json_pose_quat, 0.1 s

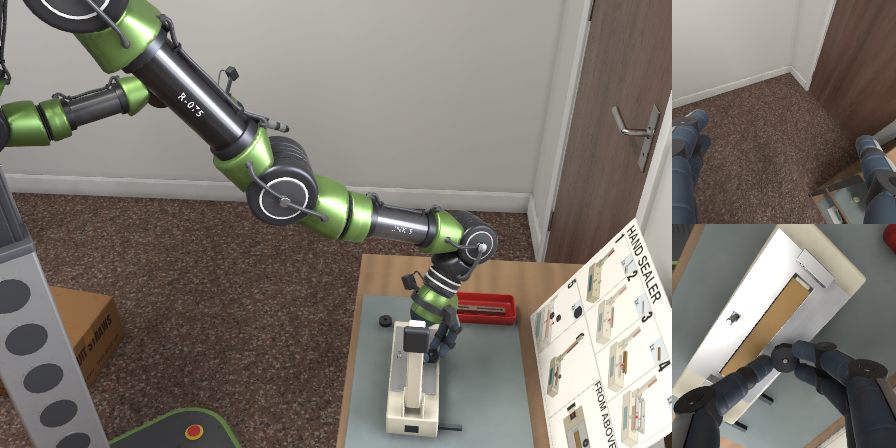R 484 -403 88, 1 -1 -100, 100 7 1, 17, tips 0 -18 144, 12 16 146, -12 16 146. L 470 206 300, 78 26 -57, 31 -95 0, 126, tips 0 75 145, 12 -74 147, -12 -74 147. Base. Camera -89 -1039 1010, 41 69 -60, 84 -54 -3
{"right": {"position": [0.484, -0.403, 0.088], "rotation": [0.006, 0.684, 0.730, -0.002], "gripper": 0.017, "thumb": [0.000, -0.018, 0.144], "index": [0.012, 0.016, 0.146], "middle": [-0.012, 0.016, 0.146]}, "left": {"position": [0.470, 0.206, 0.300], "rotation": [0.073, -0.876, -0.140, -0.455], "gripper": 0.126, "thumb": [0.000, 0.075, 0.145], "index": [0.012, -0.074, 0.147], "middle": [-0.012, -0.074, 0.147]}, "base": [0.000, 0.000, 0.000]}

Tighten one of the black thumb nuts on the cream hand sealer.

{"right": {"position": [0.485, -0.402, 0.087], "rotation": [0.007, 0.604, 0.797, 0.000], "gripper": 0.001, "thumb": [0.000, -0.009, 0.141], "index": [0.012, 0.010, 0.145], "middle": [-0.012, 0.009, 0.144]}, "left": {"position": [0.471, 0.205, 0.300], "rotation": [0.074, -0.876, -0.140, -0.456]}, "base": [0.000, 0.000, -0.001]}
